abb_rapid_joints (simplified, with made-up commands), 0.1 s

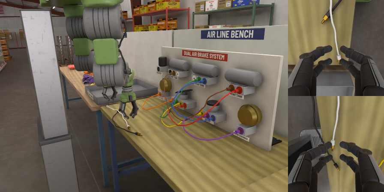R joints -62 7 60 19 32 -103 95, 313 233 879, 0 -1 -100, 100 -2 0, 18, tips 19 -17 147, 18 17 147, -18 17 147, -18 -17 147. L joints 61 7 57 23 35 -107 -27, 320 625 885, 0 -2 -100, -100 1 0, 18, tips 18 17 146, 18 -17 146, -18 -17 146, -18 17 146. Torso joints 808. Base. Camera -137 -919 1360, 42 86 -28, 89 -44 -4
T_ROB_R: MoveAbsJ [-61.8,6.7,59.8,18.6,31.9,-103.2,95.3], v10, fine, tool0;
T_ROB_R: g_MoveTo 17.6;
T_ROB_R: Set_thumb [18.6,-16.8,146.7];
T_ROB_R: Set_index [18.4,16.8,146.8];
T_ROB_R: Set_middle [-18.4,17.0,147.0];
T_ROB_R: Set_ring [-18.4,-16.7,146.9];
T_ROB_L: MoveAbsJ [60.9,7.3,57.2,23.1,34.8,-107.4,-27.5], v10, fine, tool0;
T_ROB_L: g_MoveTo 17.8;
T_ROB_L: Set_thumb [18.5,16.8,146.3];
T_ROB_L: Set_index [18.4,-17.0,146.2];
T_ROB_L: Set_middle [-18.4,-17.3,146.4];
T_ROB_L: Set_ring [-18.4,17.2,146.2];
Set_torso [808.2];
Set_base [0.0,0.0,0.0];

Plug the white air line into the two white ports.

T_ROB_R: MoveAbsJ [-62.9,9.2,57.4,17.0,31.3,-100.8,100.4], v150, fine, tool0;
T_ROB_R: g_MoveTo 17.4;
T_ROB_R: Set_thumb [18.6,-17.5,147.1];
T_ROB_R: Set_index [18.4,16.7,146.9];
T_ROB_R: Set_middle [-18.4,17.6,147.1];
T_ROB_R: Set_ring [-18.4,-16.6,147.0];
T_ROB_L: MoveAbsJ [63.2,14.5,49.7,20.5,31.9,-102.0,-26.0], v300, fine, tool0;
T_ROB_L: g_MoveTo 18.1;
T_ROB_L: Set_thumb [18.5,17.1,146.4];
T_ROB_L: Set_index [18.4,-17.6,146.5];
T_ROB_L: Set_middle [-18.4,-17.7,146.4];
T_ROB_L: Set_ring [-18.4,17.6,146.2];
Set_base [0.2,0.0,0.0];
